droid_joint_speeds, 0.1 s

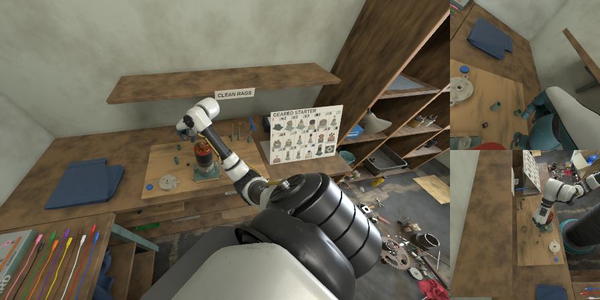R joints 24 20 108 32 -91 -18, 531 -284 225, 10 -6 -99, 88 46 6, 14, tips 15 26 124, 15 67 126, 6 44 74, -10 40 66, -21 39 60. Torso joints 424. Base. Head -44 49. Camera 50 -59 724, 47 -46 -75, -69 -72 0

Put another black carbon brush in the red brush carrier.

[0.06, -0.61, -0.24, -1.37, 0.12, 0.92, 0.86, 0.000, 0.000, 0.000, 0.000, 0.000, 0.000, 0.000, 0.000, 0.000, 0.000, 0.000, 0.000, 0.000, 0.000, 0.000, 0.000, 0.000, 0.000, 0.00, 0.00, 0.00]
